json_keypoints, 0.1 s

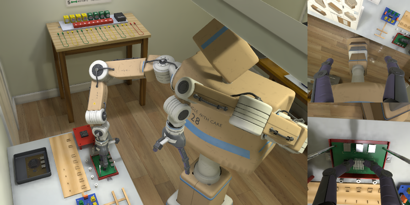R 260 -441 853, 0 0 -100, 40 92 0, 20, tips 0 -19 145, 0 18 146. L 284 -21 1233, 0 0 -100, 0 -100 0, 126, tips 0 75 146, 0 -74 147. Base. Camera 915 409 2095, -60 -50 -62, -67 74 5
{"right": {"points": [260.7, -440.5, 972.6, 252.4, -459.1, 852.7, 268.5, -422.4, 852.6], "thumb": [0.0, -18.5, 145.4], "index": [0.0, 18.1, 146.1]}, "left": {"points": [284.4, -21.0, 1352.8, 284.1, -93.7, 1232.6, 284.1, 52.4, 1233.0], "thumb": [0.0, 74.6, 146.0], "index": [0.0, -74.0, 146.6]}, "base": [0.0, 0.0, 0.000]}

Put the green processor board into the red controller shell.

{"right": {"points": [260.5, -440.3, 972.5, 255.2, -452.2, 852.5, 265.3, -429.2, 852.5], "thumb": [0.0, -6.7, 140.9], "index": [0.0, 0.6, 139.1]}, "left": {"points": [284.4, -20.9, 1352.7, 284.2, -93.7, 1232.6, 284.2, 52.4, 1232.9]}, "base": [0.2, 0.2, 0.000]}
